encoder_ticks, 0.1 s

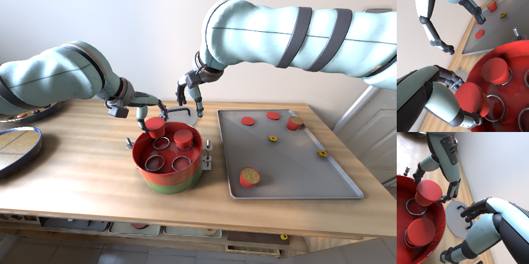R joints 124 45 -79 92 114 -72 55, 540 54 201, 0 0 -100, 71 71 0, 66, tips 13 0 105, 18 79 105, 3 78 105. L joints 97 79 -59 119 109 -80 58, 517 159 156, 0 1 -100, -84 54 0, 53, tips 13 -7 104, 18 -72 105, 4 -72 105. Torso joints 149. Base. Head 4 29. Camera 218 7 413, 72 6 -69, 7 -100 -2
3461,2556,1153,3096,3350,1224,2670,66,13,0,105,18,79,105,3,78,105,3157,2942,1379,3402,3294,1134,2708,53,13,-7,104,18,-72,105,4,-72,105,149,0,0,2048,2092,2376

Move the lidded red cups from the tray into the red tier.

3462,2557,1154,3095,3352,1221,2669,67,13,-1,105,17,78,105,3,78,105,3106,2938,1400,3397,3303,1186,2582,38,14,-24,103,17,-61,105,3,-66,104,149,0,0,2048,2093,2378
